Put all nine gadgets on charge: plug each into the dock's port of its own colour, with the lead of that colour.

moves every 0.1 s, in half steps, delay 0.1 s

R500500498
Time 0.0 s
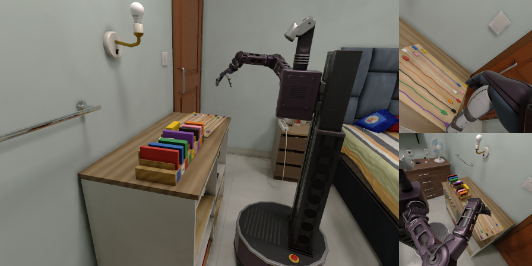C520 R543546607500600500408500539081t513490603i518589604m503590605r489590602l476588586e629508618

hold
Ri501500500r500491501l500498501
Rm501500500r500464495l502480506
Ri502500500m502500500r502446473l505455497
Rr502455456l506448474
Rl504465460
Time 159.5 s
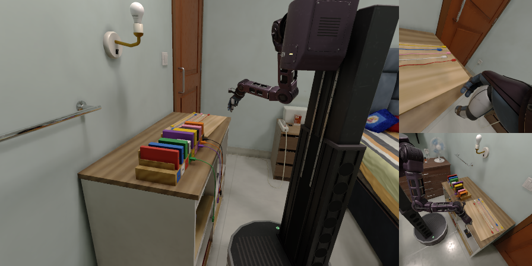C520 R555583589482598498489500599026t512520604i520558605m505559606r491534555l482533550e613543518

hold
hold
hold
hold
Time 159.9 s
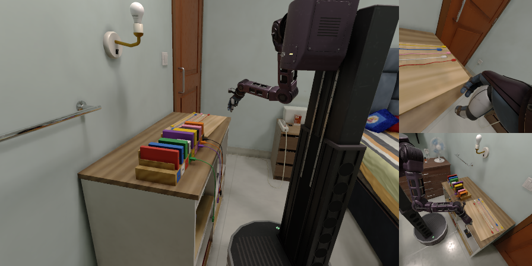C520 R555583590482598498489500599026t512520604i520558605m505559606r491534555l482533550e613543518

hold
hold
R496500497
R477502493500494502500
R446504484498484504500
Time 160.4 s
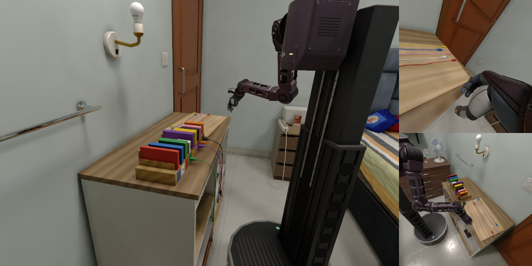C520 R553584589482598498487500599026t512520604i520558605m505559606r491534555l482533550e612543518

R412508472497474504500e471498526
R384512458497466504500e462496537
R364510444497458506500e452494540
R355508431499450506500e443490545
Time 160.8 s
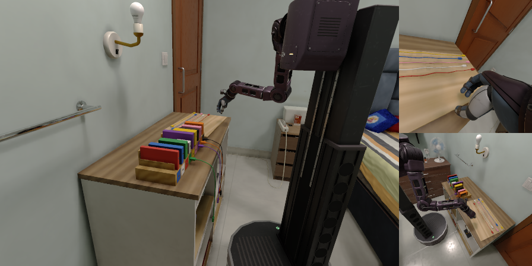C520 R533586582480598492467501595026t512520604i520558605m505559606r491534555l482533550e606543523

R358508423501446506500e437482548
R367508419502446502500e436476550
R386510423506446499500e434472552
R409512434508448497500e440466552
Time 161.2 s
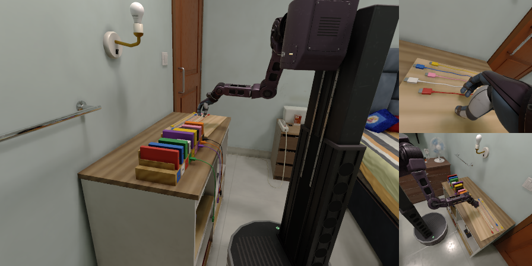C520 R501588564483598486430499571026t512520604i520558605m505559606r491534555l482533550e590538535

R434514452509454495500e445462547
R456514469511462493500e451460544
R472516487513468490500e459460541
R486514502513474490500e466464534
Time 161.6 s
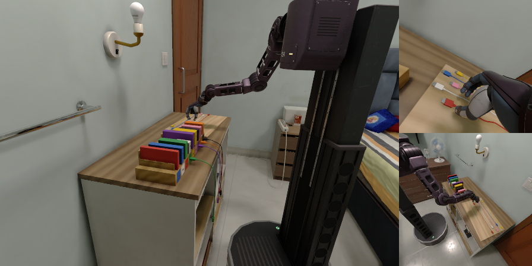C520 R491591557492599489413498550026t512520604i520558605m505559606r491534555l482533550e581532542

R495510511513480492500e475468527
R502506514511486493500e482474520
R503504512507492495500e490482513
R503500506
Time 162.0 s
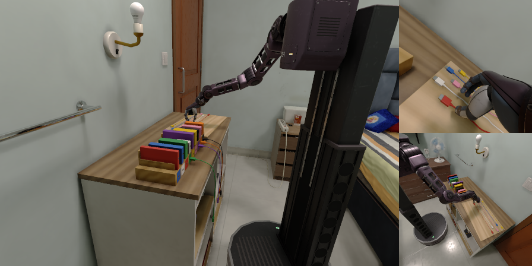C520 R490594560499600498407500538026t512520604i520558605m505559606r491534555l482533550e575525548

hold
hold
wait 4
R496528480496498500500t501503499m500498499
R490556467494498501500t501509498i500496499m500495498r500500499l500500499
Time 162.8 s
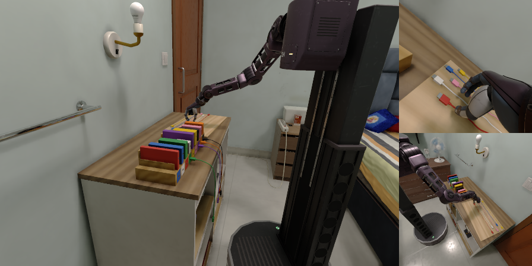C520 R490594561499600498407500537026t512520604i520558605m505559606r491534555l482533550e575524549

R491550473t501504499i500499500m500498499r501500500l501500500
R497530488498500500500t501510498i499496499m500496499r500500498l500500499
R500516498t500496501i500501501m500502501r500500501l500500501
R502508500
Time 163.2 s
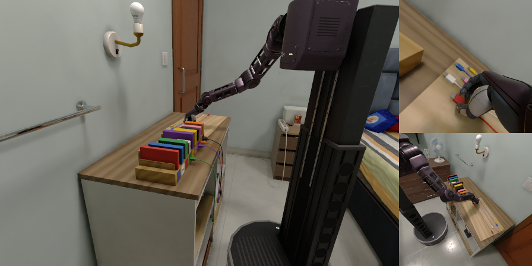C520 R489603556499600495407501536017t513526603i520556605m505555604r492534555l482533550e571529543

R500504498t499492502
R500502498t500496501i500501500
hold
hold
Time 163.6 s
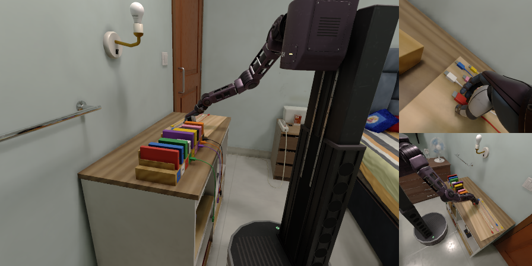C520 R489605556499600495407501537023t513521605i520557605m505557605r492534556l482533550e570529542

R500500498t500506500i500495500m500496501
hold
R500500496t500506500i500495500m500496500
Rt500505500i500495500m500494500
Rt500505500i500495500
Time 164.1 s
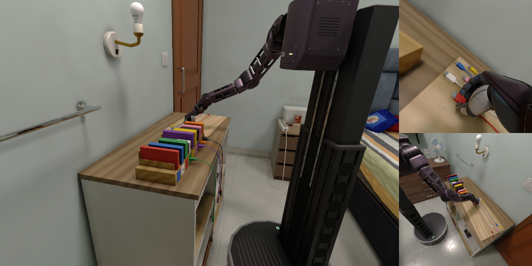C520 R488605556499600495407501537015t513526605i520553605m505554606r492534556l482533550e570529542

Rt500500499i500499500m500495500
Rt500505499i500497499m500498499l500500499
Rt501511496i499495498m500496497r500500498l501500498
Rt502516495i499493498m500494497
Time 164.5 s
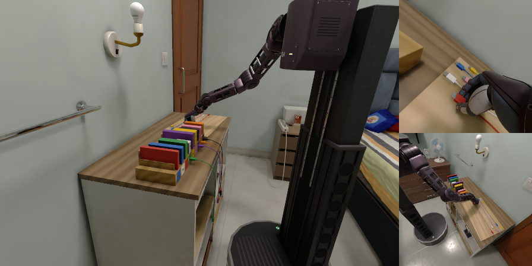C520 R488604556498600495407500537014t512526605i520551606m505552606r492534556l482533550e570529542

R502502498m500494497r500500497l501500498
Ri499493497l501500498
R502498498t502516495i498491497m500492497r500500498
R502488498t502520492i498489496m500490496r500500498l500500498
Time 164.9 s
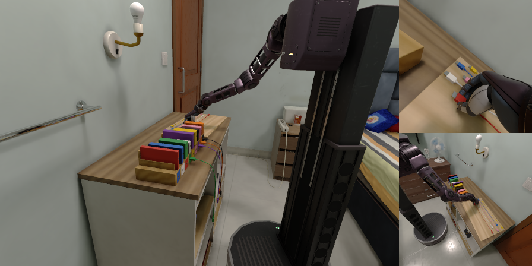C520 R489605556499600495407501537011t513528604i520551605m505552605r492534553l483533548e570529542

R502472502t503521492r500500498l500500498
R508444513501504508500r500500498
R513420527502508516500r500500498l500500498
R521404540501514524500
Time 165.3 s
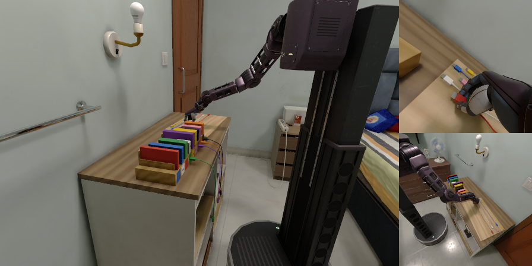C520 R489599557497600495407499538011t513528604i520551605m506552605r492534551l482533546e574527546

R526398549500518530500r500501498l500501498
R529396555502518534500
R529394557502518536500
R527396557502520536500
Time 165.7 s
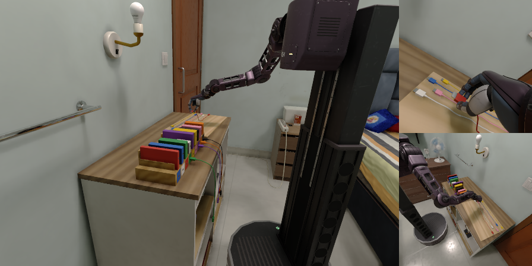C520 R494577568476597497415480548011t513528604i520551605m506552605r492534549l482534544e589522553

R527396559502520536500r500501499l500501499
R530398563502520534500
R530402565502520534500
R528404567502520534500
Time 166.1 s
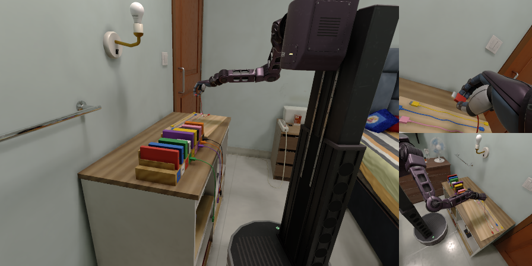C520 R499555581452587504430459559011t513528604i520551605m506552605r492535548l482535543e602520553

R531406571502518534500r499501499
R533408573502518530500
R537412572499520526500
R549416569499522522500
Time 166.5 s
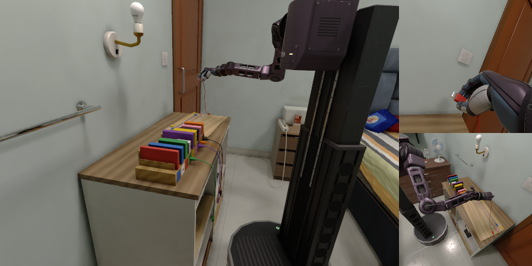C520 R505534597433574512450444567011t513528604i520551605m506552605r491536547l482535542e609519552

R560420563498522518500
R575430555495524513500e536486498
R588444546493528509500e541490489
R596464531490530503500
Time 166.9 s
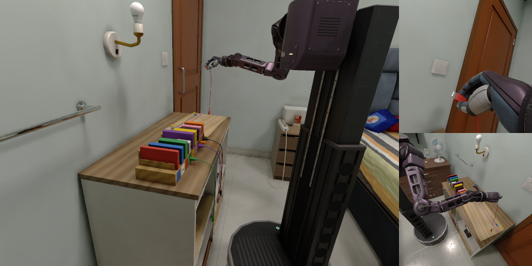C520 R518517611427565522470440575011t513528604i520551605m506552605r491536547l482535542e615516552

R603484516486532498500t504521492
R607494505483534492500
R611498501480536488500
R610500497480538484500e545490476
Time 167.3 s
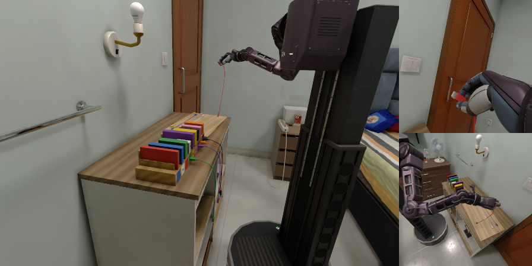C520 R541511617434568532488449585011t514528604i520551605m506551605r491536547l482535542e625517546

R606500491478536483500e544482481
R599508486478536483500e538484481
R590522481478534483500e532492478
R578548476480532484500e525506471
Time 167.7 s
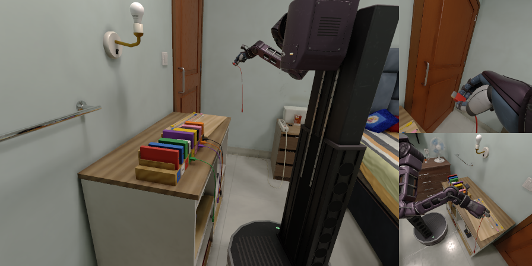C520 R565512616451580536508463593011t514528605i520551605m506551605r491536547l482535542e634515541

R561576472480528486500e520518463
R540598465480522488500e509530459
R523606459483516490500e501538456
R507612455485512494500e492544455
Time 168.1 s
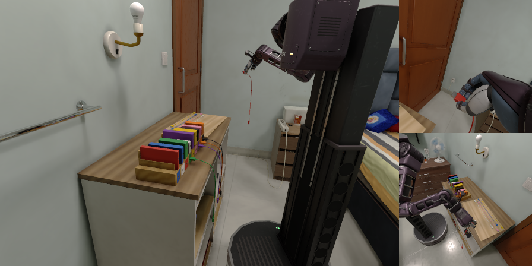C520 R579527610466588532524475594011t514528605i520551605m506551605r491536547l482535542e638518533

R492612455485508496500e487544457
R486612451487502495500e485542456
R486610449488498497500e486538451
R486612449488498499500e486534451
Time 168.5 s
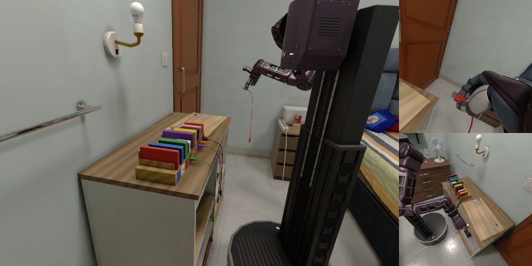C520 R579555599472593523529485595011t514528605i520551605m506551605r491536547l482535542e635530520

R488610453488498501500
R489606457488496501500
R489596461488496499500
R492572471488496499500
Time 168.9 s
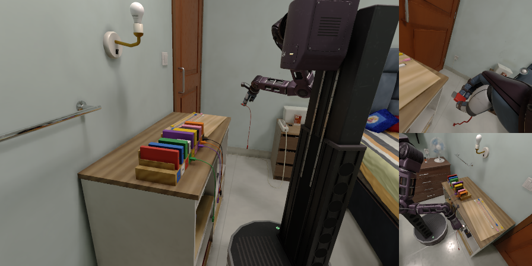C520 R577576590471594516527493596011t514528605i520551605m506551605r491536547l482535542e632535513

R494542483490496501500
R497518490494498501500
hold
hold
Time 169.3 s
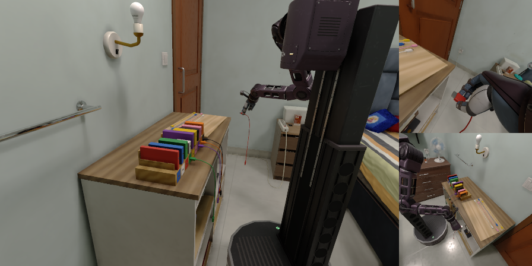C520 R576587586470595508525499597011t514528605i520551605m506551605r491536547l482535542e630537510

hold
hold
R498500498
R496500498
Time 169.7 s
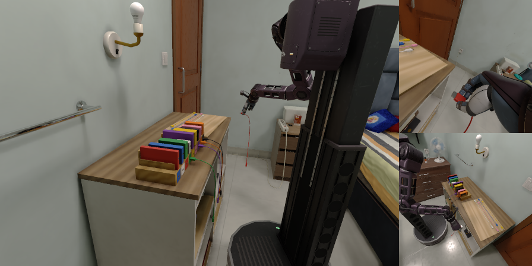C520 R576587586470595508525500597011t514528605i520551605m506551605r491536547l482535542e631537510

hold
hold
hold
hold
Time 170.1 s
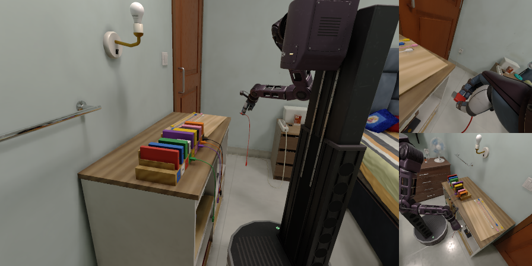C520 R576587586470595508525500597011t514528605i520551605m506551605r491536547l482535542e630537510

hold
B500501500
B501505502
R498498498 B503513505
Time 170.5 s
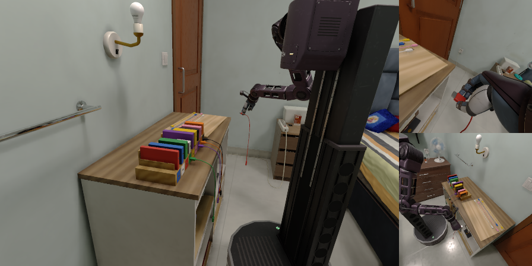C520 R576587585470595508525500597011t514528605i520551605m506551605r491536547l482535542e630537510

B506522509
B508530512
B509537514
B510544517
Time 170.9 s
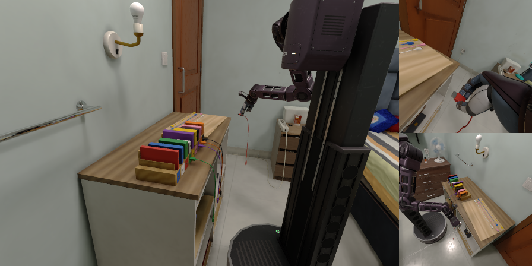C520 R571587576470595507522500597011t514528605i520551605m506551605r491536547l482535542e627537502

Rt502521492 B511550519
B513556522
B514559523
B515563525
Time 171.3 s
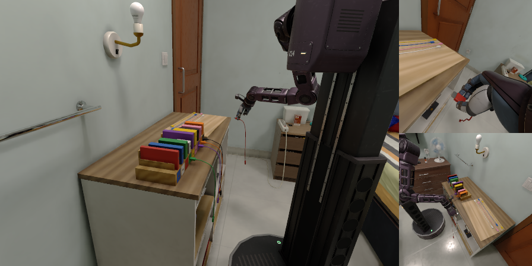C520 R560587552470595506517500599011t514528605i520551605m506551605r491536547l482535542e621537481

B515565525
B515568526
B515568527
B515568527
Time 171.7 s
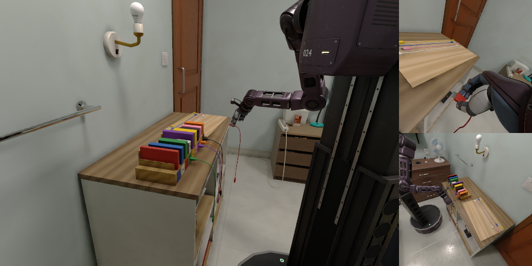C520 R548587519469595503509500600011t514528605i520551605m506551605r491536547l482535542e614537453

B515567526
B515564524
B514560523
B512555522
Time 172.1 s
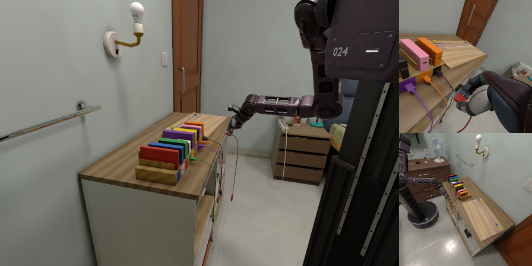C520 R539587484469595501501499600011t514528605i520551605m506551605r491536547l482535542e609537424

B511550520
B511544517
B509538515
B507531512
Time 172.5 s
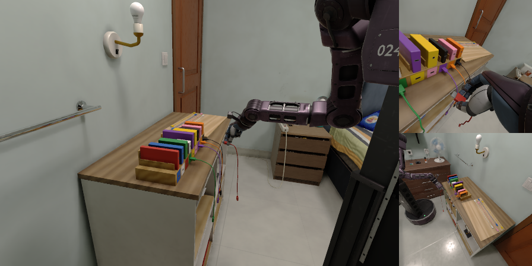C520 R533587457469595499495499600011t514528605i520551605m506551605r491536547l482535542e607537401

B506523509
B504515506
hold
hold
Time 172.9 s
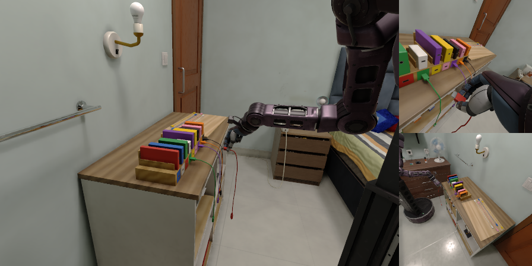C520 R531587443469595498492499600011t514528605i520551605m506551605r491536547l482535542e607537390

hold
hold
hold
hold
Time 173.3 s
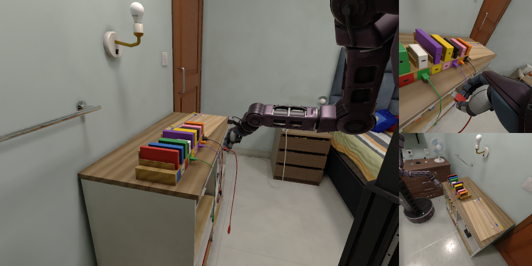C520 R531587444469595498492500600011t514528605i520551605m506551605r491536547l482535542e607537390

hold
hold
hold
hold
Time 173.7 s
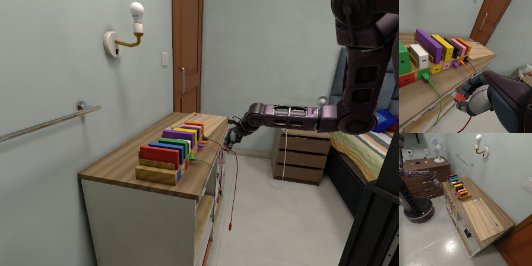C520 R531587443469595498492500600011t514528605i520551605m506551605r491536547l482535542e607537390

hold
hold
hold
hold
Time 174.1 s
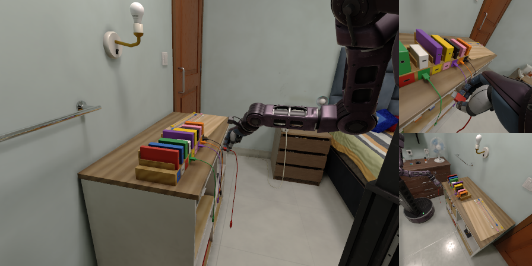C520 R531587443469595498492500600011t514528605i520551605m506551605r491536547l482535542e607537390

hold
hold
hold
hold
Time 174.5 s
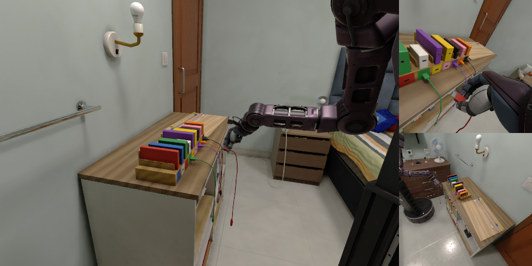C520 R531587443469595498492500600011t514528605i520551605m506551605r491536547l482535542e607537390

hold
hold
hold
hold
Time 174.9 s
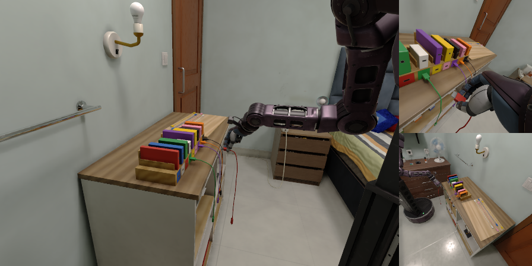C520 R531587443469595498492500600011t514528605i520551605m506551605r491536547l482535542e607537390

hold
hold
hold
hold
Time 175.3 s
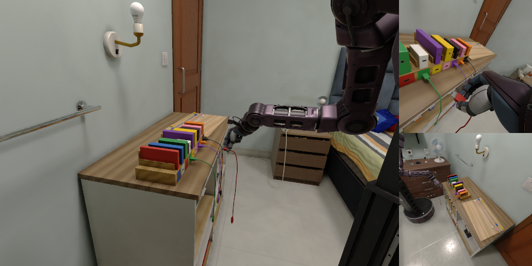C520 R531587443469595498492500600011t514528605i520551605m506551605r491536547l482535542e607537390

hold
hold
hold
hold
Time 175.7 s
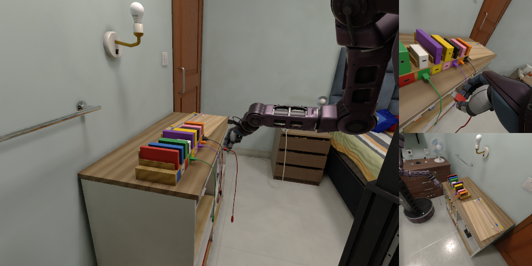C520 R531587443469595498492500600011t514528605i520551605m506551605r491536547l482535542e607537390

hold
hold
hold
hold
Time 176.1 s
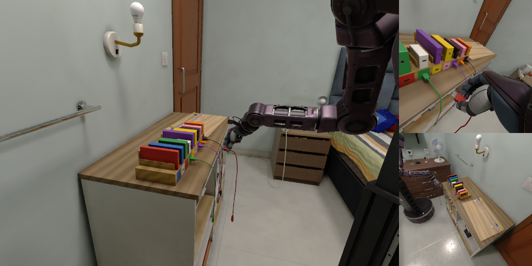C520 R531587443469595498492500600011t514528605i520551605m506551605r491536547l482535542e607537390

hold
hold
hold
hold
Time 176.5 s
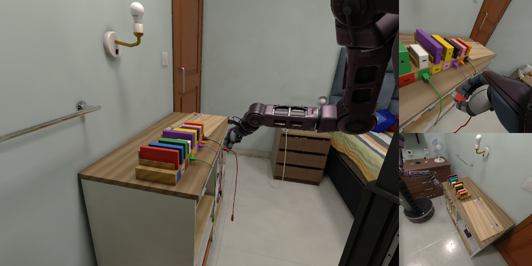C520 R531587443469595498492500600011t514528605i520551605m506551605r491536547l482535542e607537390

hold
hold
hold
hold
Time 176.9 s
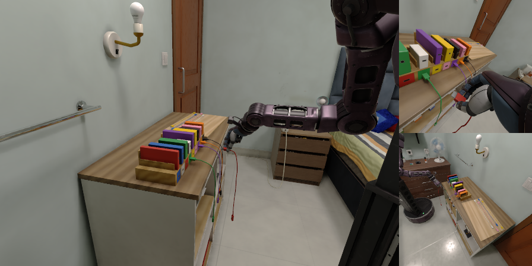C520 R531587443469595498492500600011t514528605i520551605m506551605r491536547l482535542e607537390

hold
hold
R494502497500502498500
R463518490499512490500
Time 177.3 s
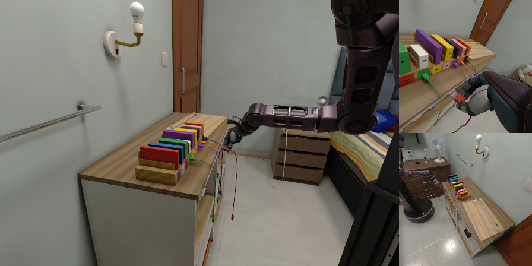C520 R531587443469595498492500600011t514528605i520551605m506551605r491536547l482535542e606537390

R430536484498524482500
R409542481498528480500
R407542481499530478500
R413540482499530478500
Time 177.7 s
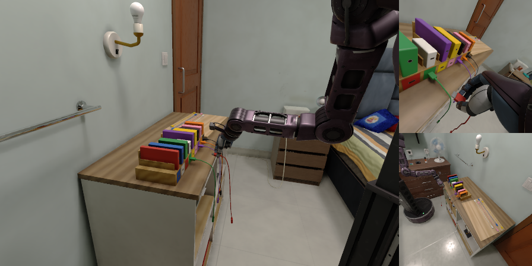C520 R519594441479598500506502600011t513528605i520551605m506551605r491536547l482535542e588544388

R418536486498528480500
R429526493498518486500e382490488
R443516499499508492500e410484493
R468506502500504498500
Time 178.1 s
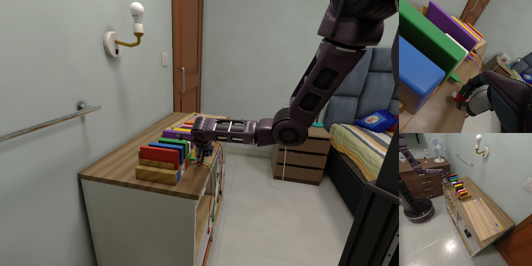C520 R502602439493600501525500597011t513528605i520551605m506551605r491536547l482535542e560545385

R486500502
R496498498
hold
hold
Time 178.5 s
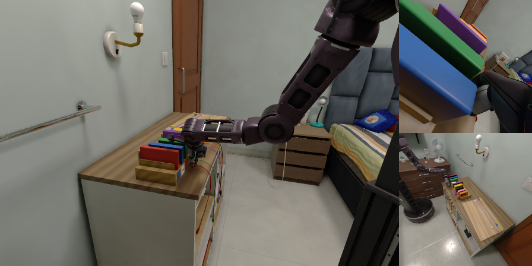C520 R497603439494600501527500596011t513528605i520551605m506551605r491536547l482535542e553543385

R500500500
hold
hold
hold
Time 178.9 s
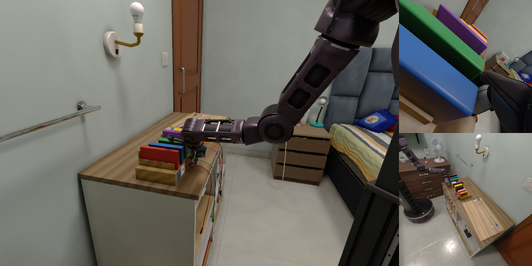C520 R497603439494600501527500596011t513528605i520551605m506551605r491536547l482535542e553543385

hold
R502498498
hold
hold
